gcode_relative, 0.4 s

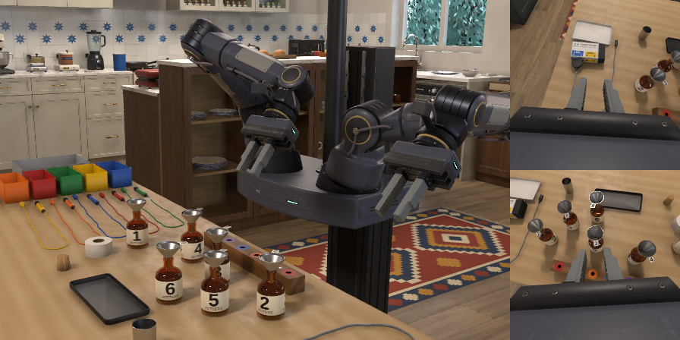R 446 212 217, 69 12 -72, 17 -99 0, 26. L 461 586 221, 74 0 -67, 0 -100 0, 26. Camera 1227 1161 499, -63 -75 -22, -77 64 1

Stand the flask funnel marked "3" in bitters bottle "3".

M2
